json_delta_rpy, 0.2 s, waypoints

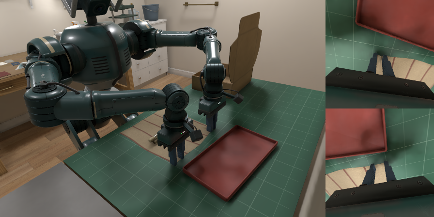R 514 -100 13, 0 0 -100, 0 -100 0, 26. L 513 107 13, 1 0 -100, -1 -100 0, 15. Base. Camera 827 -479 468, -60 63 -49, 75 66 -6

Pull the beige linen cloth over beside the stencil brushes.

{"right": {"position": {"x": 0.6, "y": 6.4, "z": -4.0}, "rotation": {"roll": 0.2, "pitch": 0.5, "yaw": 0.0}, "grip": 0.15}, "left": {"position": {"x": 0.8, "y": -3.6, "z": -4.0}, "rotation": {"roll": 0.1, "pitch": 0.0, "yaw": 0.0}, "grip": 0.08}, "base": {"forward": 0.0, "left": 0.1, "turn_left": 0.0}}
